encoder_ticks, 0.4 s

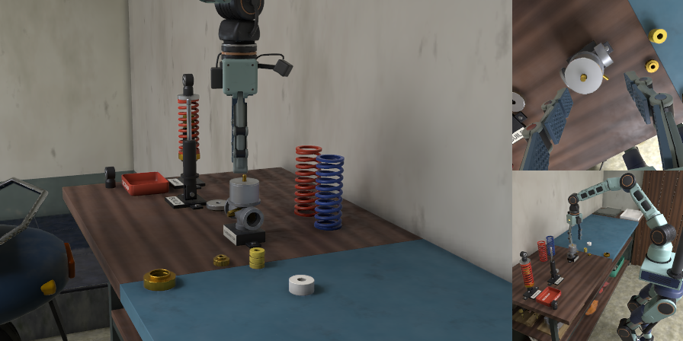R joints 25 45 39 79 -29 65 -145, 610 -16 166, 1 0 -100, -31 -95 -1, 72. Torso joints 351. Base. Camera 173 -1177 441, 37 90 -24, 93 -37 1
2336,2559,2486,2949,1722,2792,394,72,351,0,0,2048

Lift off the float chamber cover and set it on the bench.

2302,2593,2475,2906,1714,2796,418,72,351,0,0,2048
